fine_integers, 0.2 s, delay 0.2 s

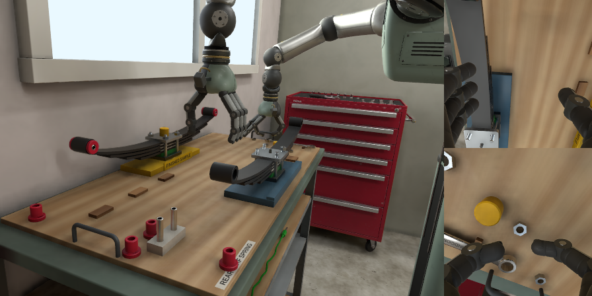R 499 -298 54, -1 -1 -100, 85 53 -1, 27, tips 0 -23 128, 23 102 129, 0 21 131, -23 102 129. L 455 318 190, -1 1 -100, 100 0 -1, 93, tips 0 56 145, 23 -54 147, 0 -54 147, -23 -54 147. Base. Camera 150 967 343, 39 -89 -26, -91 -41 5
49891,-29809,5356,-15146,-27487,127,2658,0,-2296,12845,2303,10242,12924,0,2132,13060,-2303,10230,12909,45543,31801,19003,-22188,-22125,-5,9259,0,5624,14488,2303,-5414,14704,0,-5405,14703,-2303,-5396,14697,0,0,0

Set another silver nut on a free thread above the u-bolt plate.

50238,-29733,2012,-15258,-27408,151,2672,0,-2316,12844,2303,10223,12998,0,2056,13044,-2303,10216,12940,45551,31810,19000,-22189,-22125,-4,9335,0,5652,14485,2303,-5378,14694,0,-5369,14693,-2303,-5360,14687,2,-8,-2
